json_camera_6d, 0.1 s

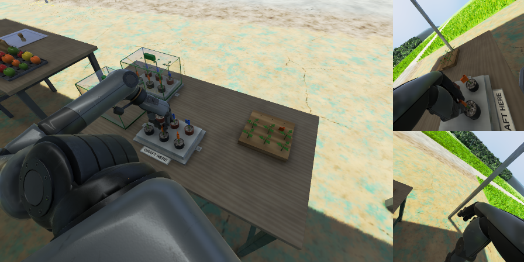R 552 102 81, 0 64 77, 78 -48 40, 96, tips 17 -13 122, 29 106 123, 6 107 125, -18 107 121. L -132 -18 697, 2 65 76, -100 4 -1, 0, tips 16 -37 124, 24 -55 125, 6 -52 123, -14 -43 56. Base. Head 52 50. Camera 1446, 0 -64 -77
{"right": {"position": [0.552, 0.102, 0.081], "rotation": [-0.622, -0.600, 0.503, 0.783, -0.476, 0.400], "gripper": 0.096, "thumb": [0.017, -0.013, 0.122], "index": [0.029, 0.106, 0.123], "middle": [0.006, 0.107, 0.125], "ring": [-0.018, 0.107, 0.121]}, "left": {"position": [-0.132, -0.018, 0.697], "rotation": [0.033, 0.756, -0.653, -0.999, 0.038, -0.007], "gripper": 0.000, "thumb": [0.016, -0.037, 0.124], "index": [0.024, -0.055, 0.125], "middle": [0.006, -0.052, 0.123], "ring": [-0.014, -0.043, 0.056]}, "base": [0.000, 0.000, 0.000], "head": [0.899, 0.873]}

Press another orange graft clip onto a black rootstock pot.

{"right": {"position": [0.552, 0.102, 0.081], "rotation": [-0.622, -0.600, 0.503, 0.783, -0.476, 0.400], "gripper": 0.096, "thumb": [0.017, -0.013, 0.122], "index": [0.029, 0.106, 0.124], "middle": [0.006, 0.107, 0.125], "ring": [-0.018, 0.107, 0.121]}, "left": {"position": [-0.132, -0.017, 0.698], "rotation": [0.033, 0.756, -0.654, -0.999, 0.038, -0.007], "gripper": 0.003, "thumb": [0.016, -0.034, 0.124], "index": [0.024, -0.057, 0.125], "middle": [0.006, -0.053, 0.123], "ring": [-0.014, -0.043, 0.056]}, "base": [0.000, 0.000, 0.000], "head": [0.898, 0.873]}
